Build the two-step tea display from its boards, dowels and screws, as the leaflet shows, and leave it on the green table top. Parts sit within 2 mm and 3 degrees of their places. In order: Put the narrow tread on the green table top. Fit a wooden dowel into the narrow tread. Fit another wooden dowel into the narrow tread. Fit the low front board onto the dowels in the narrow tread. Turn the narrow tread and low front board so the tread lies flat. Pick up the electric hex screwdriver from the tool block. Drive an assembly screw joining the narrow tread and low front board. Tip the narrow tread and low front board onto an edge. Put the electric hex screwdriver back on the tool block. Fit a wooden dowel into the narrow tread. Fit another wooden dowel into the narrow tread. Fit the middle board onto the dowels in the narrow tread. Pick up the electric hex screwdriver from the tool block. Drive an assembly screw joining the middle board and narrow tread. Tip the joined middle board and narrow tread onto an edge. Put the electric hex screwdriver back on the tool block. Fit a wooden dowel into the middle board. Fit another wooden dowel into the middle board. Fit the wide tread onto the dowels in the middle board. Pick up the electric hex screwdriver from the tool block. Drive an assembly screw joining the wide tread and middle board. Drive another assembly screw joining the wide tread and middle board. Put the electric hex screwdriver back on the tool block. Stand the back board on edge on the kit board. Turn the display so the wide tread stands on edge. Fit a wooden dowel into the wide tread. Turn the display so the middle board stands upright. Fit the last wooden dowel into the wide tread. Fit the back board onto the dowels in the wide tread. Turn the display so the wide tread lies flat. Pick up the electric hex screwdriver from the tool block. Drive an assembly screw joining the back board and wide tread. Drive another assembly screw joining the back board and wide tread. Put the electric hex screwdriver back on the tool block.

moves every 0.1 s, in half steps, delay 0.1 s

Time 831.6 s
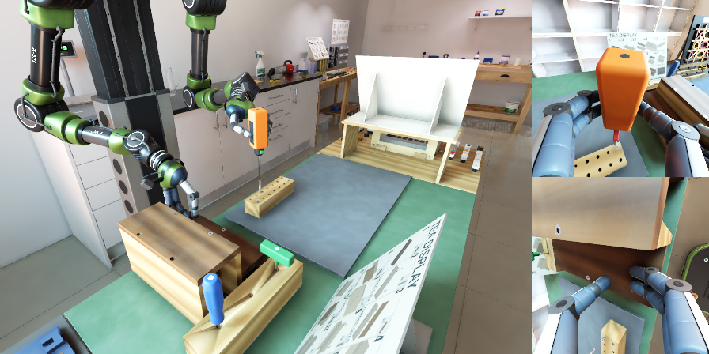C527 R447608405537585462424551540026t500478645i512522647m488520646e333551458 L492559434546539420413502451035t500525643i512473646m488473646e431561553

L452440402
L453446400
L451452397
L449458395498502500500
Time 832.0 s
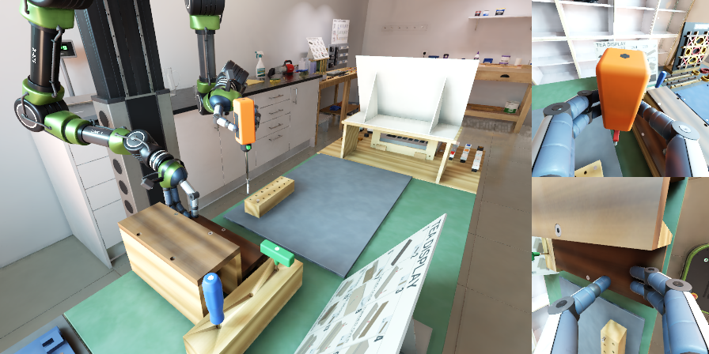C527 R447608405537585462424551540026t500478645i512522647m488521646e333551458 L484551418546539420413502451035t500525643i512473646m488473646e442564545

L449462395
L449464395
L448466393500502500500
L448470393
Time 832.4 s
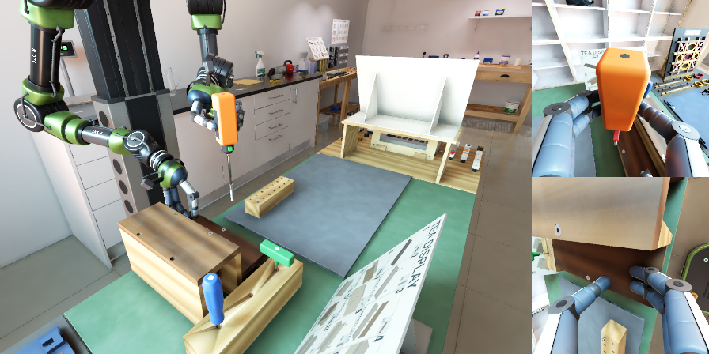C527 R447608405537585462424551541026t500478645i512522647m488521646e333551458 L474543396546539420413502451035t500525643i512474646m488473646e450565522

L448474393500504500500
L448478393
L448484393
R494514499500500502500 L448490391
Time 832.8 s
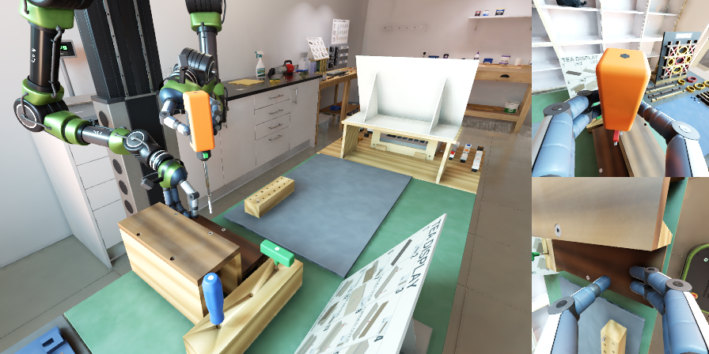C527 R447608405537585463424551541026t500478645i512522647m488521646e333551458 L466540378545539419412502452035t500525643i512474646m488473646e451562508

L448498391
L450506393
L453512398500502500500
L467512428
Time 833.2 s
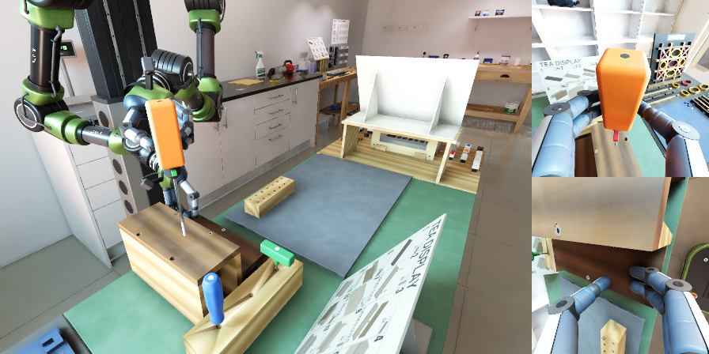C527 R447608405538585463424551540026t500478645i512522647m488521646e333551459 L456540358544539419412502453035t500525643i512474646m488473646e448556491

hold
L497502495
Rm500533504
hold
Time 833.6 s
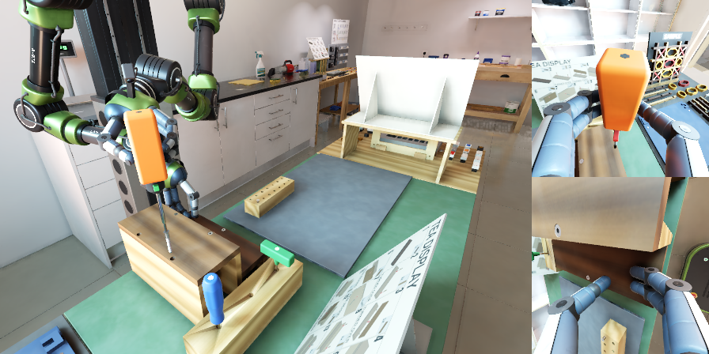C527 R447608405538585463424551540026t500478645i512522647m488521646e333551459 L453541351544539419412502453035t500525643i512474646m488473646e447553484

hold
hold
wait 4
Rm500533503 L501508504
L501520506500500502500
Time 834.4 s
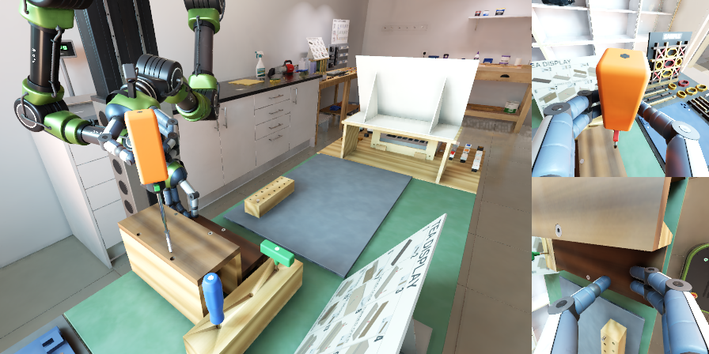C527 R447608405538585463424551540026t500478645i512522647m488521647e333550459 L453541351544539419412502453035t500525643i512474646m488473646e447553484

L501524506
L501518504t500462482i500537482m500537482
L500514502
L500514502
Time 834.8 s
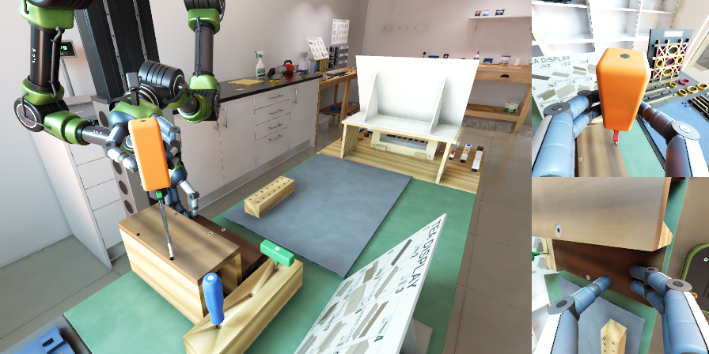C527 R447608405538585463424551540026t500478645i512522647m488521647e333550459 L453545352543539419412501453035t500526644i512474646m488474646e447554486

hold
hold
hold
L500508502
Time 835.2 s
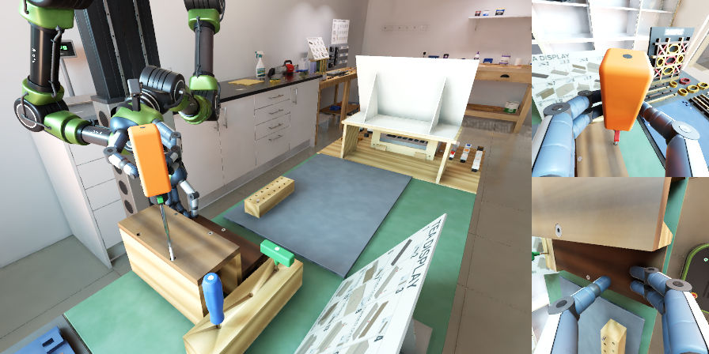C527 R447608405538585463424551540026t500478645i512522647m488521647e333550459 L453547351543539419412501453035t500527644i512475645m488474645e447554486

L500518502
L500520502
L501514504
L501508504
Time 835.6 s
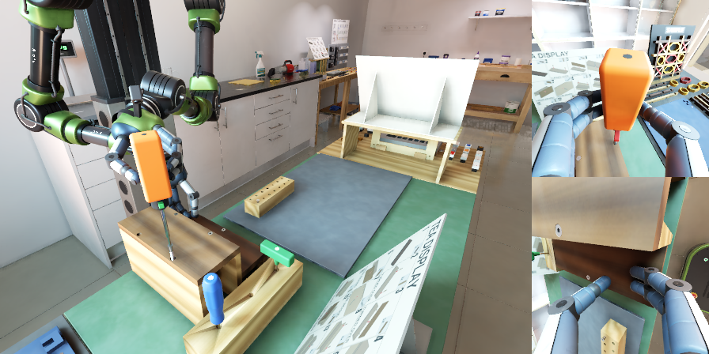C527 R447608405538585463424551540026t500478645i512522647m488521647e333550459 L453550351543539419412501453035t500527644i512475645m488475645e447554487

L501508504t500460480i500535483m500535483
L500510502504500501500
L500512500
L500514500
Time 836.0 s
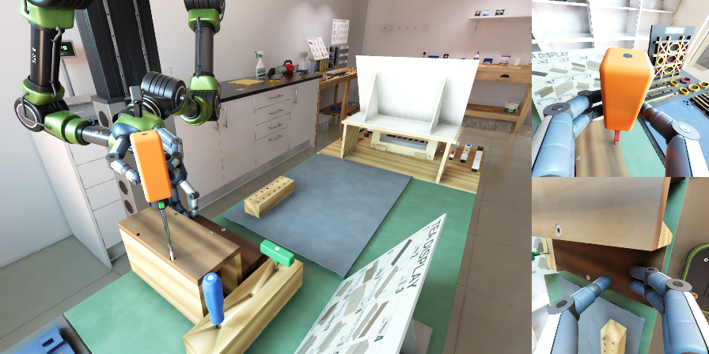C527 R447608405538585463424551540026t500478645i512522647m488521647e333550459 L453550352544539419412501453035t500527644i512475645m488475645e447555487

hold
Rm500534503
L502514502
L502514502
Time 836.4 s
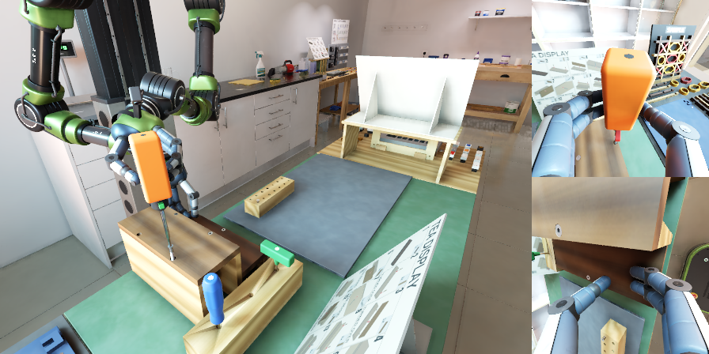C527 R447608405538585463424551540026t500478645i512522647m488521647e333551459 L453550351544539419412501453035t500527644i512475645m488475645e447554487

L502514502i500534485m500534485
L502514502
L502514502
L502514502
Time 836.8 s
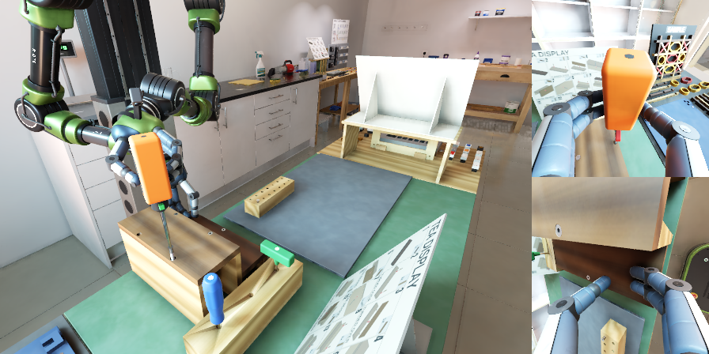C527 R447608405538585463424551540026t500478645i512522647m488521647e333551459 L453551351544539419412501453035t500527645i512476645m488476644e447554487

hold
L502514502
hold
hold
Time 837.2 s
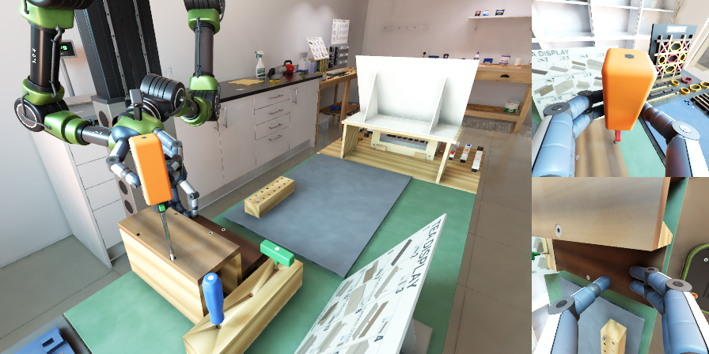C527 R447608405538585463424551540026t500478645i512522647m488521647e333551459 L453551351544539419412501452035t500528645i512476645m488476644e447555487

L500514502t500458478
hold
hold
Rm500534502 L502514502
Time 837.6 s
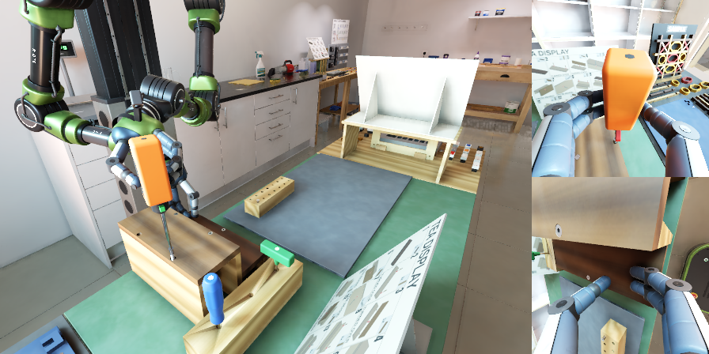C527 R447608405538585463424551540026t500478645i512522647m488521647e333551459 L453552351544539419412501452035t500528645i512476645m488476644e447555487

hold
hold
L502514502
hold
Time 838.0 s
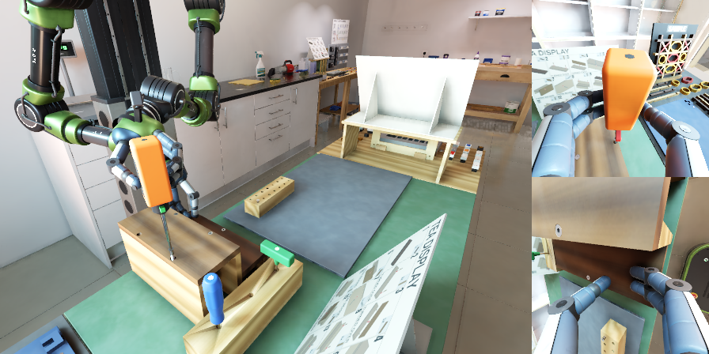C527 R447608405538585463424551540026t500478645i512522647m488521646e333551459 L453552351544539419412501452035t500528645i512476645m488476644e447555487

L502514502
Rm500534503
L502514502
hold
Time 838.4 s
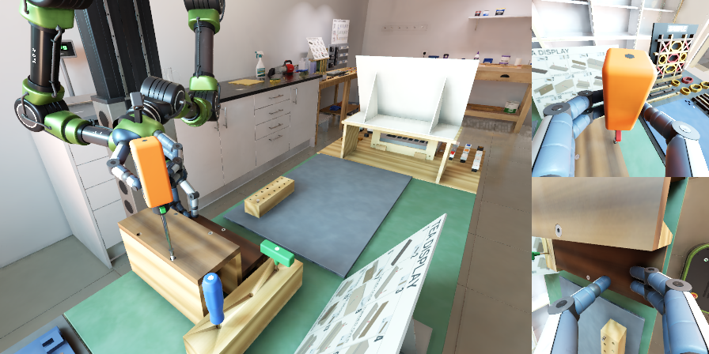C527 R447608405538585463424551540026t500478645i512522647m488521646e333551459 L453552351545539420412501452035t500528645i512476645m488476644e447555487

L500514502i500533486m500533486
L500514502
L500514502
L502516502
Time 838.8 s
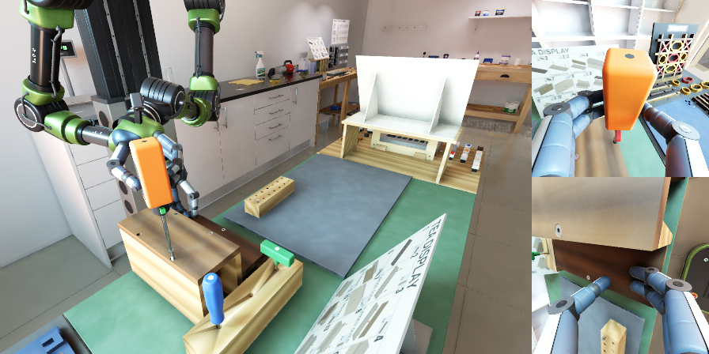C527 R447608405538585463424551540026t500478645i512522647m488521646e333551459 L453553351545539420412501452035t500528645i512476645m488476644e447555487

hold
hold
L502516502
hold
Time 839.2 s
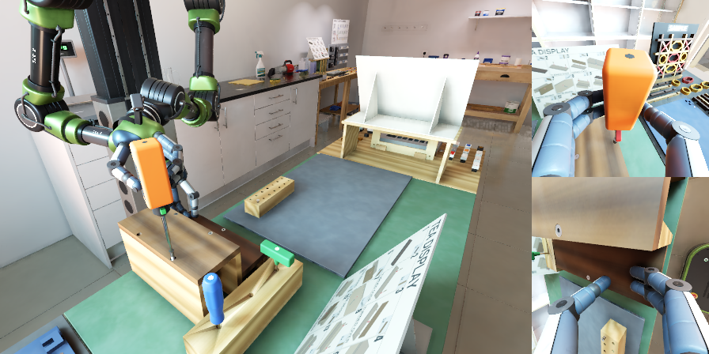C527 R447608405538585463424551540026t500478645i512522647m488521646e333551459 L453553351545539420412501452035t500528645i512475645m488476644e447555488

L502516502
hold
hold
hold
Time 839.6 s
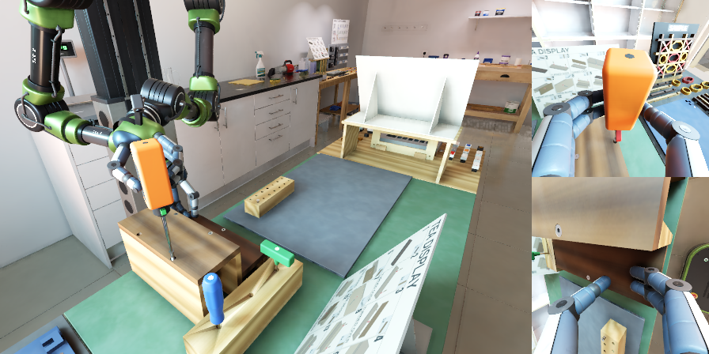C527 R447608405538585463424551540026t500478645i512522647m488521646e333551459 L453553352545539420412501452035t500528645i512475645m488476644e447555488

hold
hold
hold
hold
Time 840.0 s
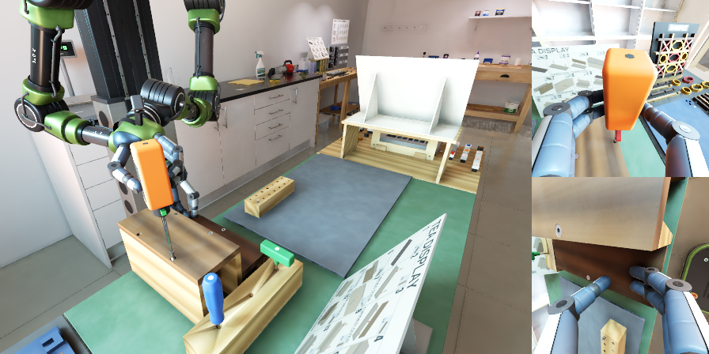C527 R447608405538585463424551540026t500478645i512522647m488521646e333551459 L453554352545539420413501452035t500528645i512476645m488476644e447555488

hold
hold
hold
hold
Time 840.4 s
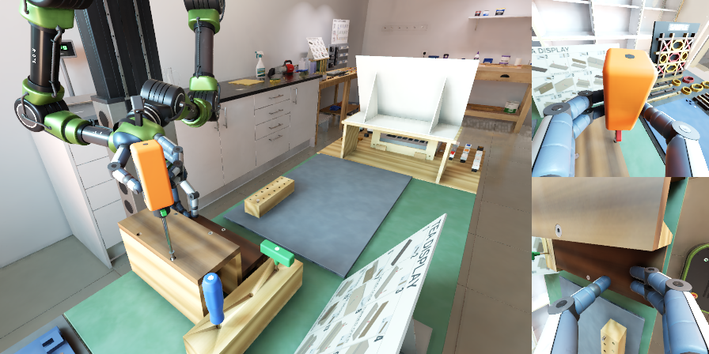C527 R447608405538585463424551540026t500478645i512522647m488521646e333551459 L453554352545539420413501452035t500528645i512476644m488476644e447555488

Rm500533503
Lt500457477i500532487m500532487
hold
hold
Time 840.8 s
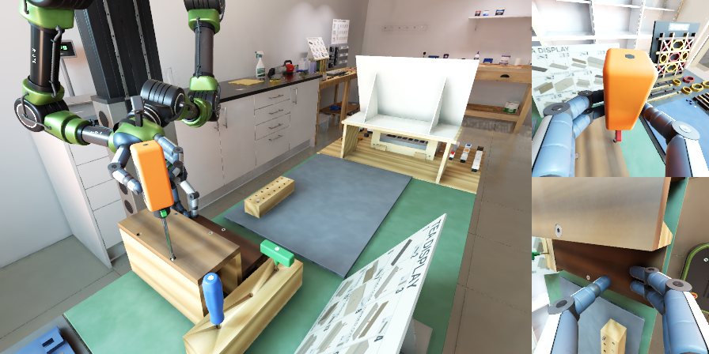C527 R447608405538585463424551540026t500478645i512522647m488521646e333551459 L453554351545540420413501451035t500528645i512476644m488476644e447555488

hold
hold
hold
hold
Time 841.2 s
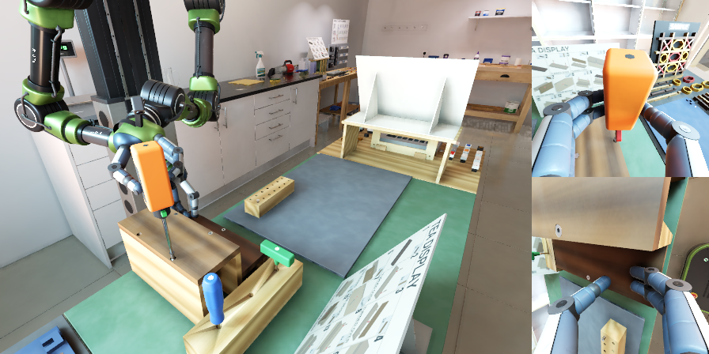C527 R447608405538585463424551540026t500478645i512522647m488521646e333551459 L453554351545540420413501451035t500528645i512476644m488476644e447555488

hold
L502506502502506502500
L504504503
hold
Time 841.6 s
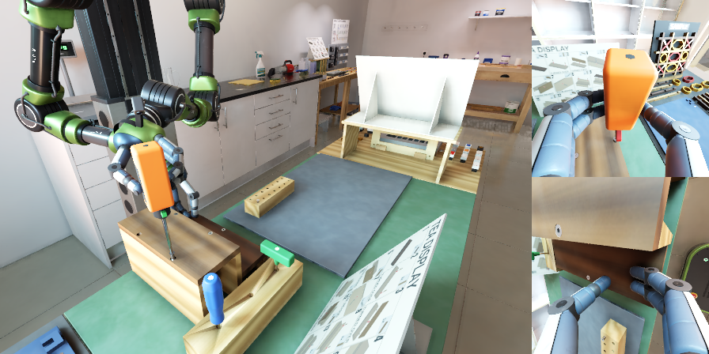C527 R447608405538585463424551540026t500478645i512522647m488521646e333551459 L453554351544540420412500452035t500528645i512476644m488476644e447555488

L504506503
hold
hold
L499508504
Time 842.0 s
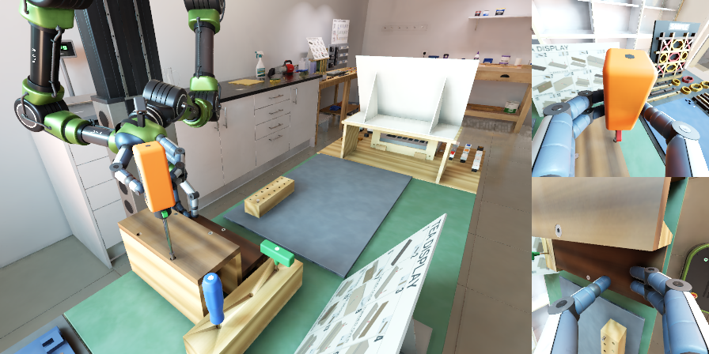C527 R447608405538585463424551540026t500478645i512522647m488521646e333551459 L454554352544540420412500452035t500528645i512476644m488476644e447555488

hold
Rm500532504
L500510502t500457476m500531488
hold
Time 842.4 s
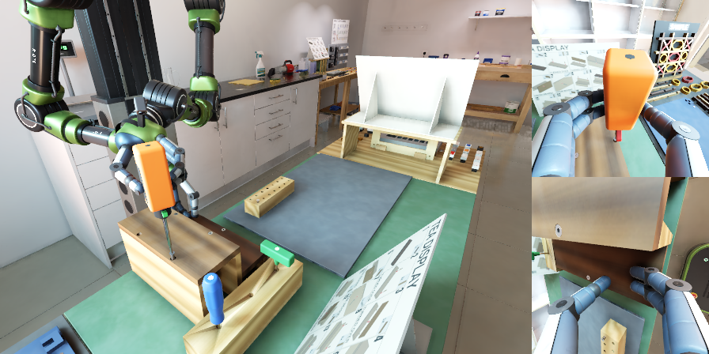C527 R447608405538585463424551540026t500478645i512522647m488521647e333551459 L454555352544540420412500452035t500528645i512476644m488476644e447555488

Rm500532503
hold
L502512502
hold
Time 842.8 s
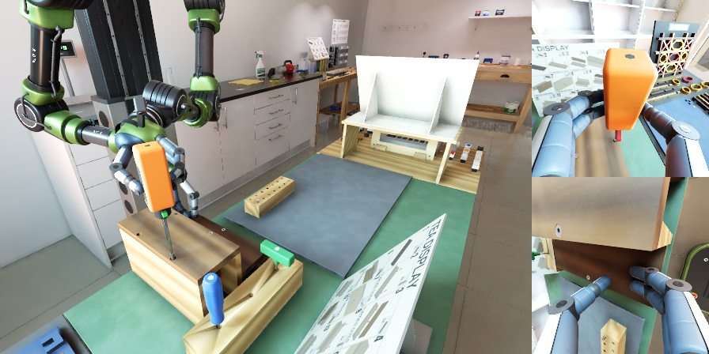C527 R447608405538585463424551540026t500478645i512522647m488521647e333550459 L453555352544540420412500452035t500528645i512476644m488476644e447555488

hold
L500514502
Rm500533503
hold
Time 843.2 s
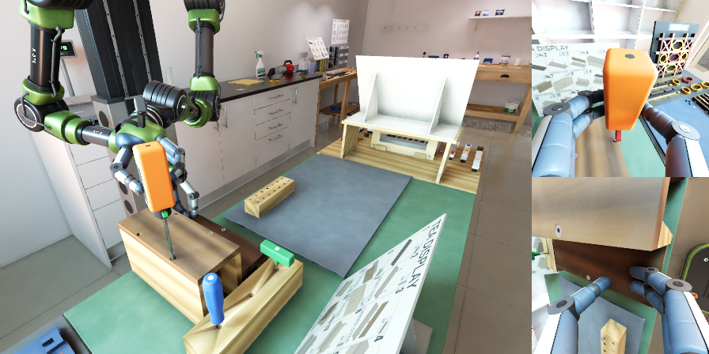C527 R447608405538585463424551540026t500478645i512522647m488521647e333550459 L454555352544540419412500452035t500528645i512476644m488476644e447555488

L502516502
hold
hold
L500516502
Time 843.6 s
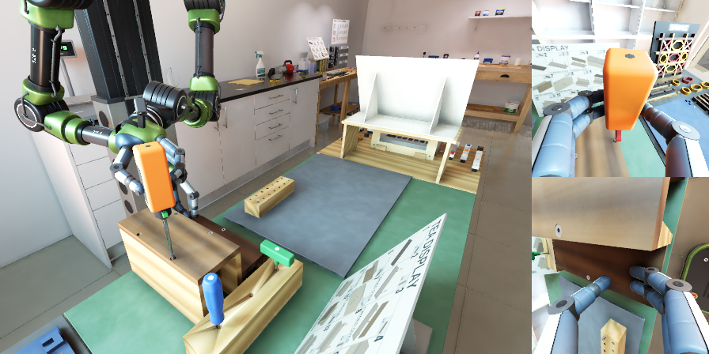C527 R447608405538585463424551540026t500478645i512522647m488521647e333550459 L454555352544539419412499452035t500528645i512476644m488476644e447555488

L500518502
hold
hold
L502518500t500457474i500532488
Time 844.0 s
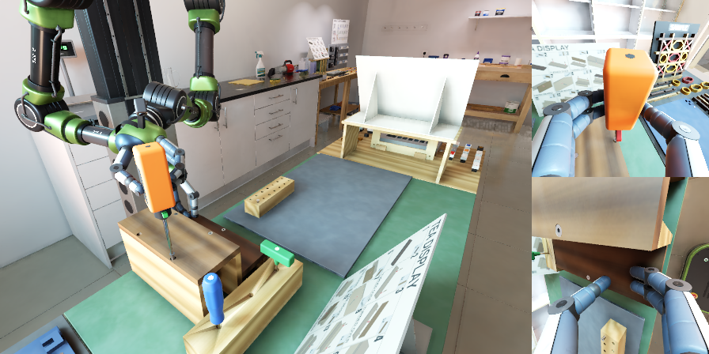C527 R447608405538585463424552540026t500478645i512522647m488521647e333550459 L453555352544539419413499452035t500528645i512476644m488476644e447555488

L502518500
Rm500533502
L500520502
hold
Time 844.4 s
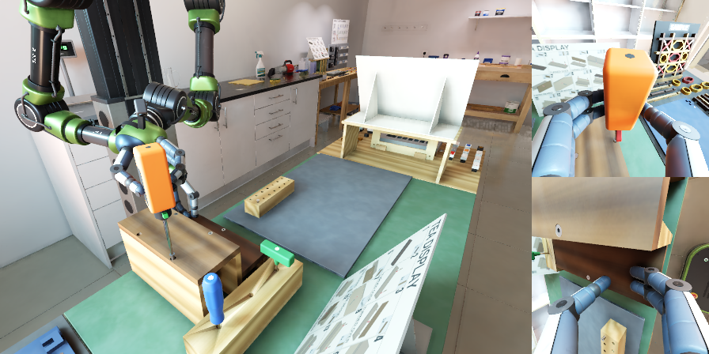C527 R447608405538585463424551540026t500478645i512522647m488521647e333551459 L454555352544539420413499451035t500528645i512476644m488476644e447555488

R496514499
hold
L502518502504506501500
L502516502
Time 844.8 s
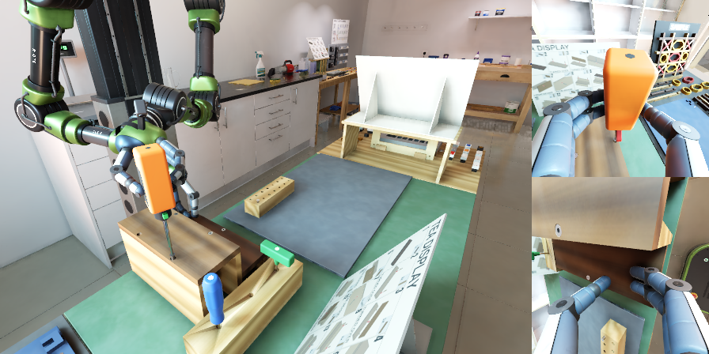C527 R447608405538585463424551540026t500478645i512522647m488521646e333551459 L453556352545539420413500451035t500528645i512476644m488476644e447555488

hold
Rm500534503
hold
hold
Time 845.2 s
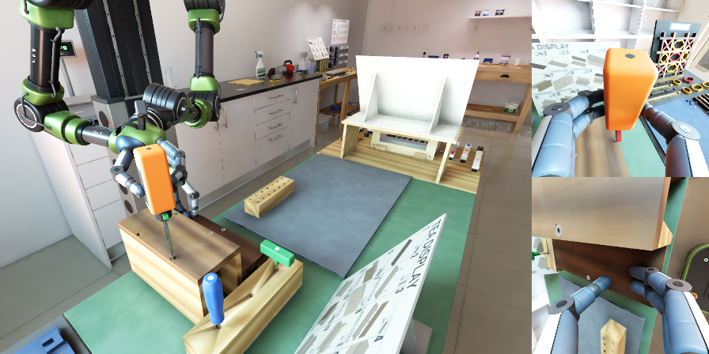C527 R447608405538585463424551540026t500478645i512522647m488521646e333551459 L454556352545540420413499451035t500528645i512476644m488476644e447555488

hold
hold
hold
hold
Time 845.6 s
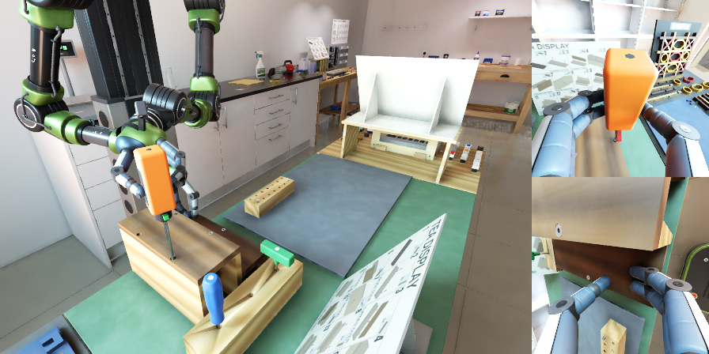C527 R447608405538585463424551540026t500478645i512522647m488521646e333551459 L454556352545540420413499451035t500528645i512476644m488476644e447555488

hold
hold
Lt500456474i500531489m500530489
hold
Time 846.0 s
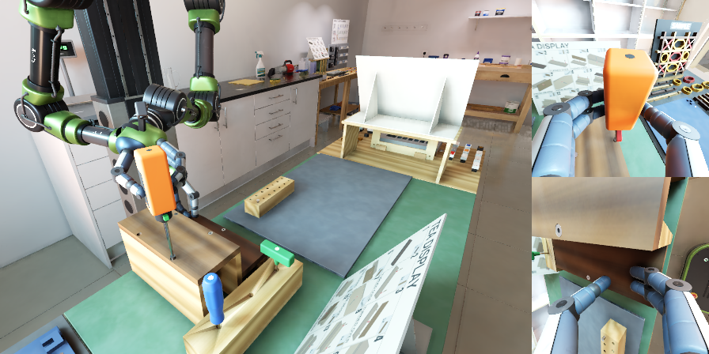C527 R447608405538585463424551540026t500478645i512522647m488521646e333551458 L454556352545540420413499451035t500528645i512475644m488476644e447555488

hold
hold
hold
hold
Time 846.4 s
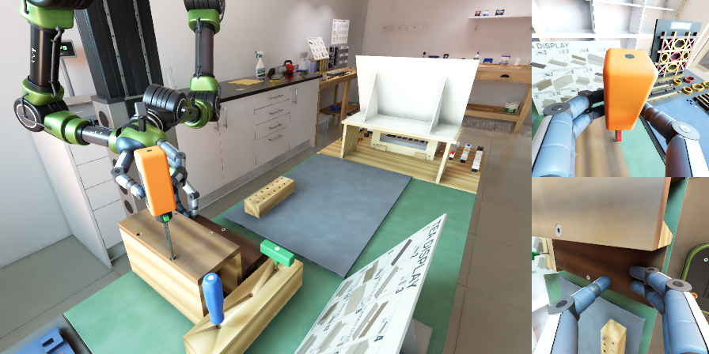C527 R447608405538585463424551540026t500478645i512522647m488521646e333551458 L454557352545540420413499451035t500528645i512475644m488476644e447555488

hold
hold
L500506502
L502504502
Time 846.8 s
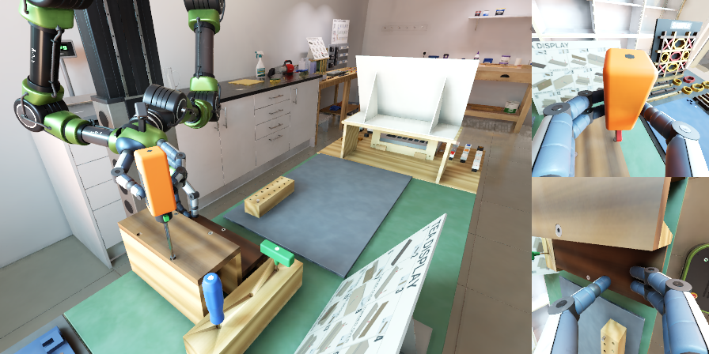C527 R447608405538585463424551540026t500478645i512522647m488521646e333551459 L454557352545540420413499451035t500528645i512475644m488476644e447555488

hold
hold
L499506504
Rm500533503
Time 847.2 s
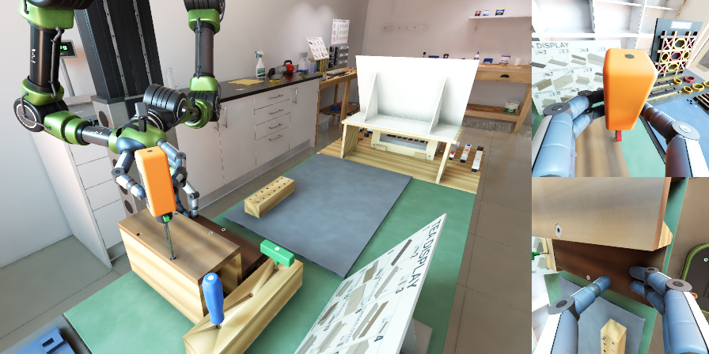C527 R447608405538585463424551540026t500478645i512522647m488521646e333551458 L454557351545540420413499451035t500528645i512475645m488476644e447555488

L499508504
hold
hold
L500510502
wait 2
L500512502t500456473m500530490
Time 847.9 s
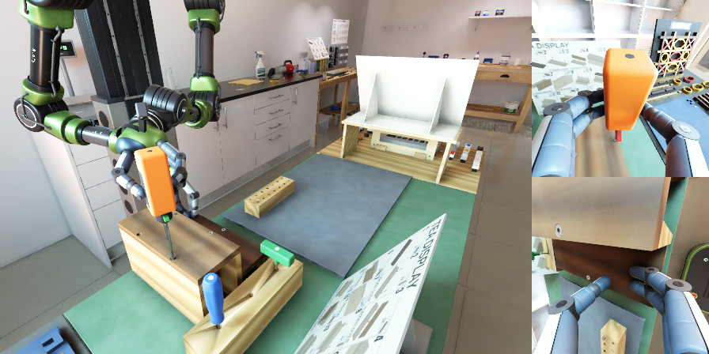C527 R447608405538585463424551540026t500478645i512522647m488521646e333551458 L454557352545540420413499451035t500528645i512475645m488476644e447555489

hold
hold
L501514504
hold
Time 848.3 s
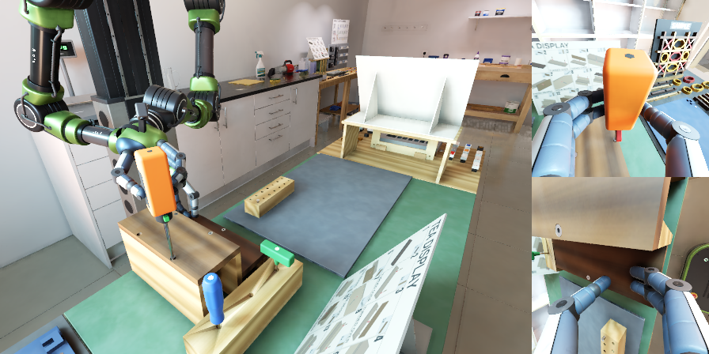C527 R447608405538585463424551540026t500478645i512522647m488521646e333551459 L454557352545540420413499451035t500528645i512475645m488476645e447555488

hold
L500516502
L500516502
hold
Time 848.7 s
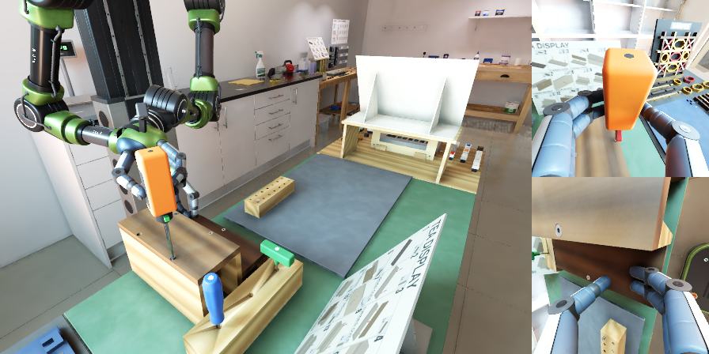C527 R447608405538585463424551540026t500478645i512522647m488521646e333551459 L454557352545540420413499451035t500527645i512475645m488476645e447555489

L500518502
hold
Rm500532503
L499518504
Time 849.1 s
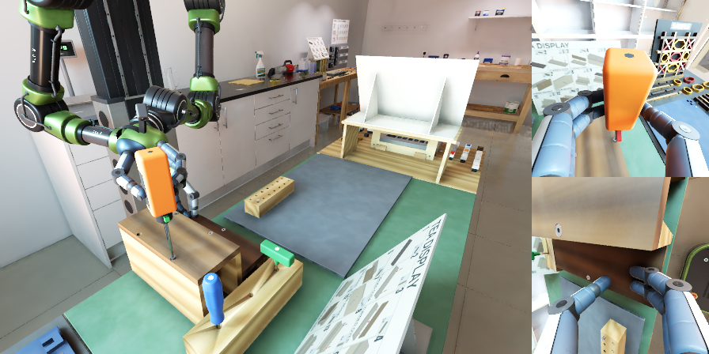C527 R447608405538585463424551540026t500478645i512522647m488521646e333551459 L454557352545539420413499451035t500527645i512475645m488476645e447555489

hold
L500520502
hold
L500520502
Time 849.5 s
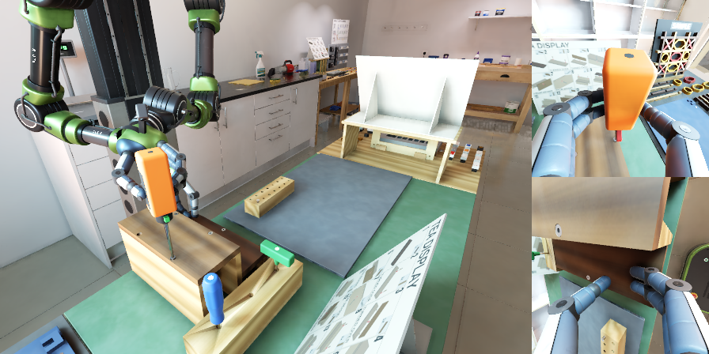C527 R447608405538585463424551540026t500478645i512522647m488521646e333551459 L454557352545539420413499451035t500527645i512475645m488476645e447555489

L499520504504508501500
hold
hold
hold
